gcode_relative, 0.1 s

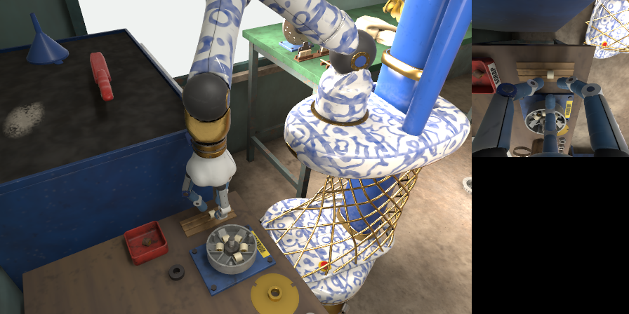R 505 198 853, 0 0 -100, -92 39 0, 26, tips 0 -21 147, 18 10 147, -19 11 147. Camera 634 645 1366, -29 -71 -64, -93 37 0

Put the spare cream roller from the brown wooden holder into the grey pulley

G91 G1 X-0.1 Y-0.4 Z-3.6 A0.0 B0.0 C-0.5 S25.9
